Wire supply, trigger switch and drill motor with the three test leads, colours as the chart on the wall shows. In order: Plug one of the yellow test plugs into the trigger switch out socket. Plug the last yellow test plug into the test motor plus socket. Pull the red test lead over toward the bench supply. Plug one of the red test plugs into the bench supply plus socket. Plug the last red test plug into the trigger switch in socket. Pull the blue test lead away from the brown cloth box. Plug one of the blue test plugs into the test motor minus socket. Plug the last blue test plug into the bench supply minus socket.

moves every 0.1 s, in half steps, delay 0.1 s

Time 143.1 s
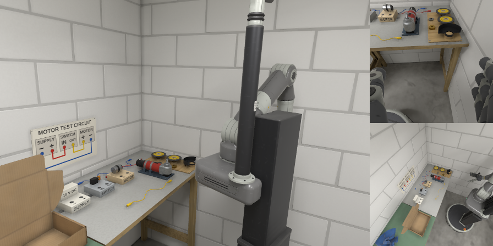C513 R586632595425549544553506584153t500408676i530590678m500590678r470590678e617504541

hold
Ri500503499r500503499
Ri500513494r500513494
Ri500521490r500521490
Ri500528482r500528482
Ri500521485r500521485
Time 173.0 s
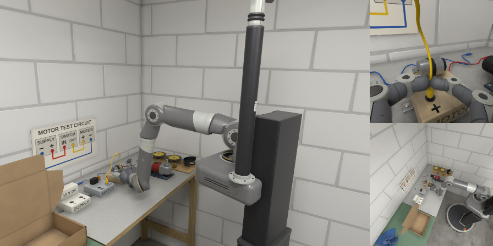C513 R408658597440510579580503560000t500486658i530612666m500508660r470612666e472555532

R500524502t500509494i500498502m500487492r500498502
hold
Rt500510494i500497501m500485491r500497501
R500524500
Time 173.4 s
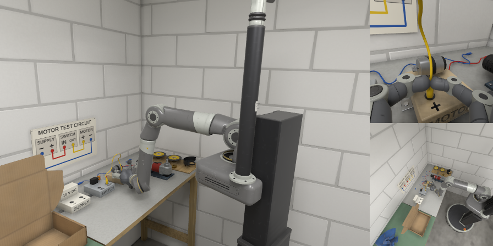C513 R408658597440510579580503560000t500486658i530609669m500508659r470609669e471556532

Rt500511494i500498501m500484491r500498501
R500522500
R500514500i500498502m500482490r500498502
R500504500t500512493m500482489
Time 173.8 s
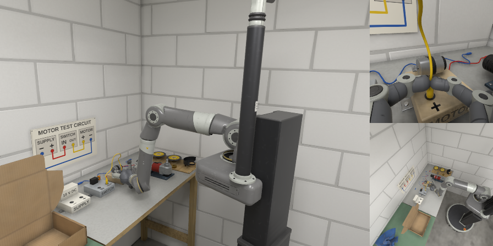C513 R408658597440510579580503560000t500486658i530608669m500508659r470608669e472555532

R500500502
R500496502i500497501m500481489r500497501
Rt500510494i500499501m500485491r500499501
Rt500508496i500501499m500488494r500501499
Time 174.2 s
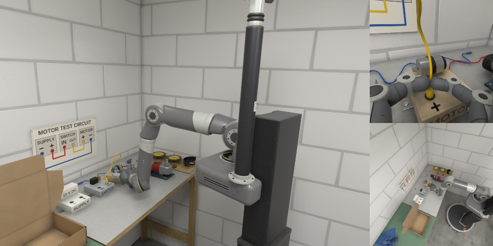C513 R408658597440511579580503560000t500486658i530605671m500507659r470605671e472554532

Rt500505497i500504498m500492496r500504498
Rt500503498i500506496m500495498r500506496
Ri500506496r500506496
Rt500502498i500507495m500499498r500507495
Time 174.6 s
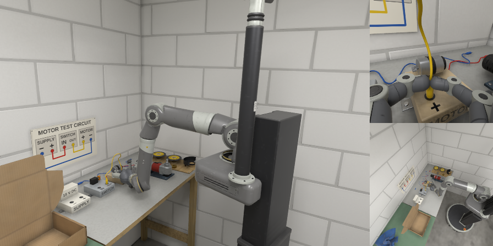C513 R408658597440511579580503560000t500486658i530611667m500508660r470611667e472554532

R498500500t500498499i500510492m500505500r500510492
Rt500495499i500512491m500509500r500512491
R502500500t500494500i500510492m500509501r500510492
R511500489
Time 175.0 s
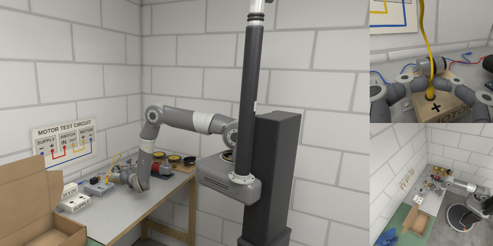C513 R408657597440511579580503560012t500481658i530624658m500516660r470624658e472554532

R520500474t500498500m500503500
R527492462i500503497r500502498
R531486457r500504496
R531484459
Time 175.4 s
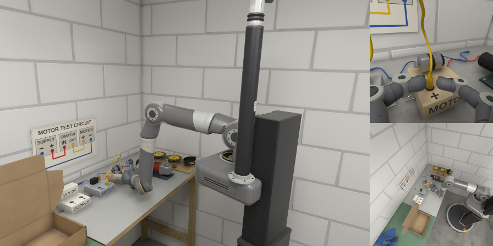C513 R414655589440511579580503560014t500480657i530622659m500518660r470622659e471551530

R527484464
R520486474
R513492483
R505496492
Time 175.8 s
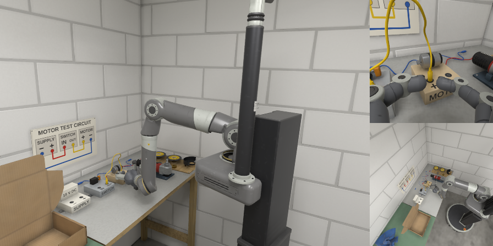C513 R418653583440511579580503560015t500480657i530623659m500518660r470622659e471547528

Ri500503497
hold
hold
R514480501498500496500t500495500m500505500
R526460502493498489500
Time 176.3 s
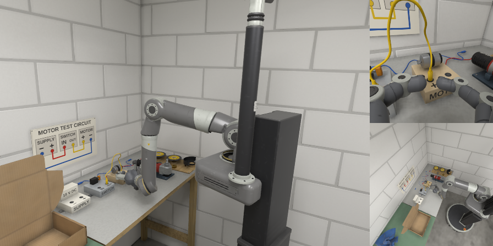C513 R419651583440512579580503560016t500480657i530623659m500518660r470622659e472544528

R535456509488498479500
R539464517486496469500
R540474527483492459500
R543480533482490453500
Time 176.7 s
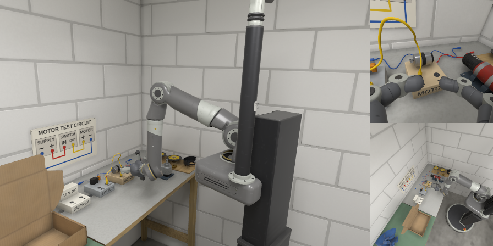C513 R428644587443533575577491563024t500476657i530622659m500523660r470622659e481523530

R545484535484486451500
R543486535488482449500
R539486533490478449500
R539486533492474450500
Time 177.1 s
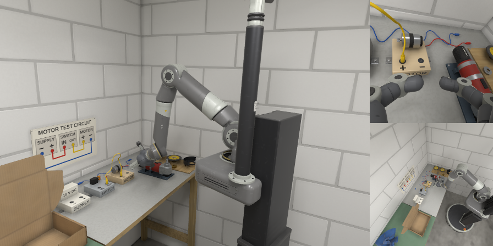C513 R437641594451560564560470574024t500475657i530622659m500523660r470622659e493505529

R539488533494472454500
R537490533497468456500
R535490531499466458500
R534490529499464460500
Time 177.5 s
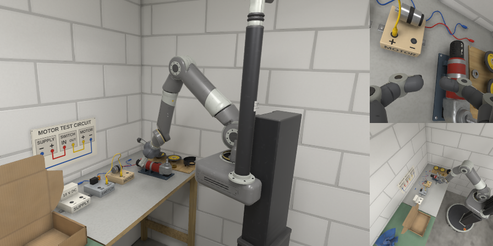C513 R446639602461577550523455586024t500475657i530622659m500523660r470622659e500498530

R532490526501462462500
R534492527503460464500
R530492526503458466500
R528492526503456468500
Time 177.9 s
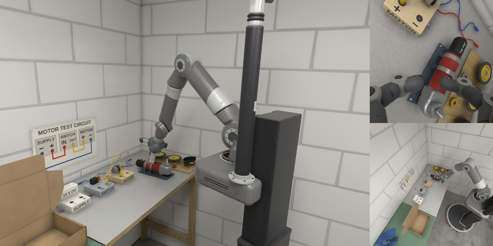C513 R454637607469586541481452586024t500475657i530622659m500523660r470622659e507495534

R528492524504454472500
R528492524504454474500
R528492524506454473500
R524492522506452475500
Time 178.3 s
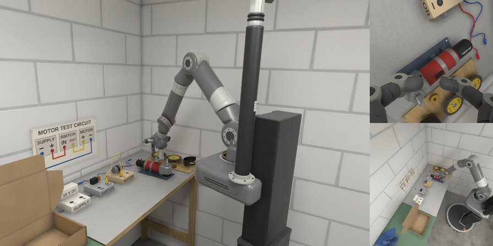C513 R460635612474590535442457569024t500475657i530622659m500523660r470622659e516494542

R524494520506452477500
R526494520506454479500
R521496516505460484500
R515496513505466486500
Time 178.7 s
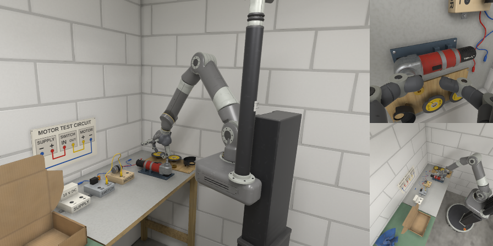C513 R465634616477592531419464546024t500475657i530622659m500523660r470622659e526495550

R511498509503476490500
R506498504502486494500
hold
R500500500
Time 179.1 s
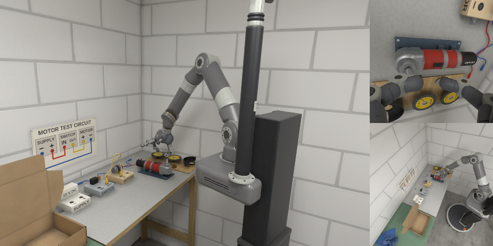C513 R466634617478593530412468534024t500475657i530622659m500523660r470622659e529495552

hold
hold
B501500500
B508500500
B521500500
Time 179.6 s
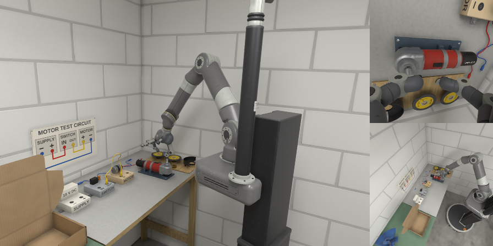C513 R466633618478593530412468535024t500475657i530622659m500523660r470622659e528495553

B535500500
B546500500
B553500501
B557500501
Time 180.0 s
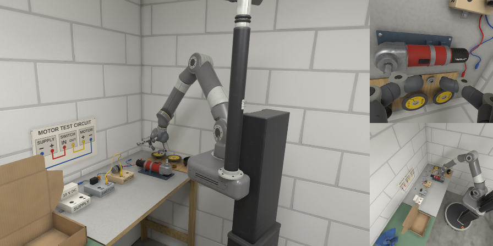C513 R452634632478593530412468534024t500475657i530622659m500523660r470622659e514495566

B557500500
B552500500
B543500500
B532500500
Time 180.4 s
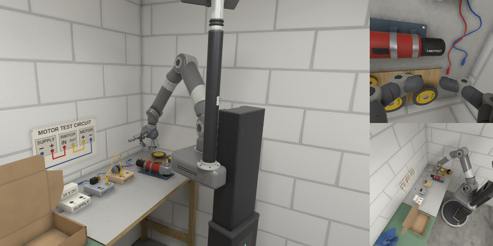C513 R435634648478593530412468535024t500475657i530622659m500523660r470622659e498495582

R504496498 B518500500
hold
hold
hold
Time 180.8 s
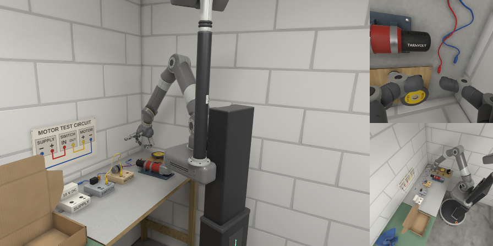C513 R432634651478593530412468535024t500475657i530622659m500523660r470622659e495495586

hold
hold
hold
hold
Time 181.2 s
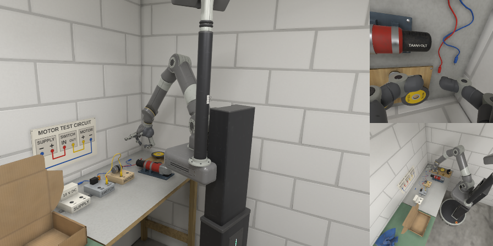C513 R432634651478593530412468535024t500475657i530622659m500523660r470622659e494495586

R480518530491492491500t500502500i500502498m500498499r500502498
R460536559482484481500t500504499i500500499m500495498r500500499
R455544568479484482500t500502500i500502498m500498499r500502498
R457540560481484485500t500504499i500500499m500494498r500501499
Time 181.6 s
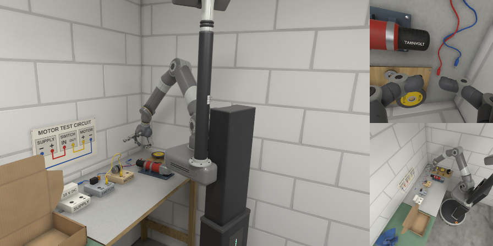C513 R426640661486597518406481529019t500478657i530620661m500520659r470619662e493510599

R460538549485486487500t500499501i500505496m500501501r500505496
R461544545487488489500
R467552541491490491500i500505496m500503502
R478554528496494494500i500505496r500504496
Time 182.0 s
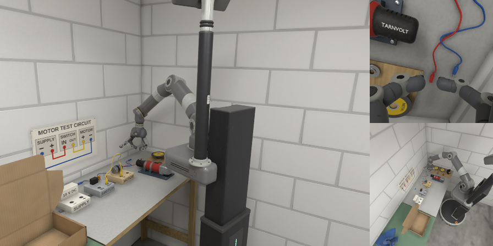C513 R418651671494600506402493521019t500478658i530622659m500520659r470622659e484533608

R487548515498496498500
R494542506
R498534502r500504496
R500522500
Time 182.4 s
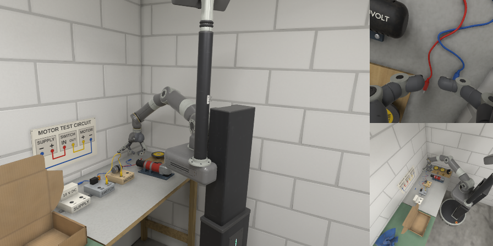C513 R416661673495600504402495519020t500477658i530623658m500521660r470621660e481544609

R500510500
R500504500
hold
hold
